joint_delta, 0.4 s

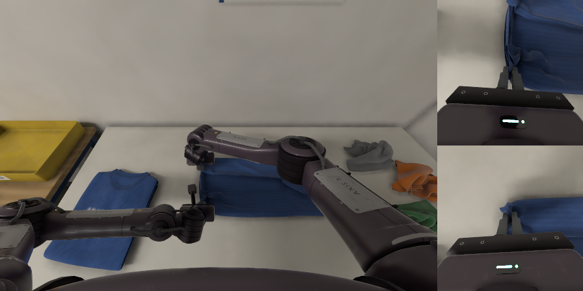R joints 69 -4 -96 57 -62 -38 143, 571 70 830, 43 -4 -90, 1 -100 5, 7. L joints 42 44 -97 122 -9 -75 105, 372 66 831, 57 -5 -82, 0 -100 6, 8. Torso joints 774. Base. Head 0 50. Camera 133 3 1480, 64 0 -77, 0 -100 0

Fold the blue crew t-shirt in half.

R526540539570432490535499 L384485663541433441449499 B500500500
